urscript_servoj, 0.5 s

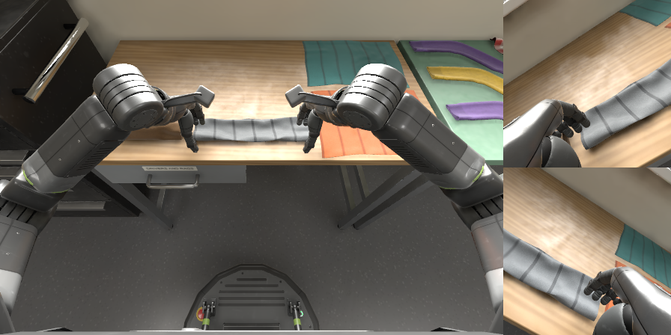R joints 57 38 -48 123 41 -96 63, 473 -127 849, -5 14 -99, 100 0 -5, 70, tips 15 4 125, 21 89 125, 4 89 125, -12 89 122, -28 92 108. L joints 54 37 -44 123 39 -96 60, 475 132 848, -5 -14 -99, -100 0 5, 70, tips 15 -4 124, 21 -89 125, 4 -90 125, -13 -90 122, -28 -91 108. Torso joints 203. Base. Head 0 52. Camera 132 0 1271, 50 0 -86, 0 -100 0
servoj([0.9932, 0.6700, -0.8291, 2.1545, 0.7109, -1.6701, 1.0964]) # right
rq_move(69) # right
set_thumb([0.015, 0.004, 0.125]) # right
set_index([0.021, 0.089, 0.125]) # right
set_middle([0.004, 0.089, 0.125]) # right
set_ring([-0.012, 0.089, 0.122]) # right
set_little([-0.028, 0.092, 0.108]) # right
servoj([0.9437, 0.6526, -0.7665, 2.1530, 0.6892, -1.6827, 1.0424]) # left
rq_move(69) # left
set_thumb([0.015, -0.004, 0.124]) # left
set_index([0.021, -0.089, 0.125]) # left
set_middle([0.004, -0.090, 0.125]) # left
set_ring([-0.013, -0.090, 0.122]) # left
set_little([-0.028, -0.091, 0.108]) # left
set_torso([0.203])
set_base([0.000, 0.000, 0.0000])
set_head([0.0000, 0.9066])

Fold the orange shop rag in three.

servoj([0.9909, 0.6769, -0.8247, 2.1553, 0.7161, -1.6664, 1.0927]) # right
set_ring([-0.012, 0.090, 0.122]) # right
servoj([0.9489, 0.6447, -0.7720, 2.1512, 0.6853, -1.6895, 1.0447]) # left
set_thumb([0.015, -0.005, 0.124]) # left
set_little([-0.028, -0.091, 0.109]) # left
set_base([0.000, -0.030, -0.0017])
set_head([-0.0022, 0.9062])
